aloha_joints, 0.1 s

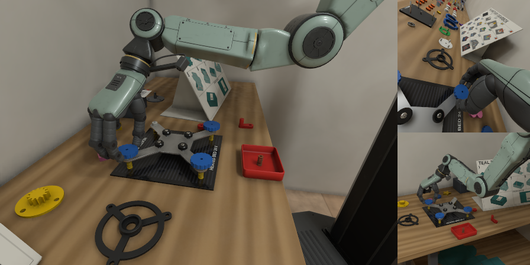R joints 15 28 69 33 -81 -63, 698 -43 59, -1 0 -100, 68 74 0, 39, tips 17 28 148, 31 86 150, 8 86 150, -13 49 76. Torso joints 664. Camera 611 375 317, -16 -86 -48, -99 17 2
[0.261, 0.497, 1.213, 0.571, -1.412, -1.093, 0.34, 0.017, 0.028, 0.148, 0.031, 0.086, 0.150, 0.008, 0.086, 0.150, -0.013, 0.049, 0.076, 0.664]

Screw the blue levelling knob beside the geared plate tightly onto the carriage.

[0.227, 0.403, 1.364, 0.443, -1.295, -0.778, 0.21, 0.021, 0.044, 0.145, 0.030, 0.077, 0.148, 0.008, 0.076, 0.147, -0.013, 0.049, 0.074, 0.664]
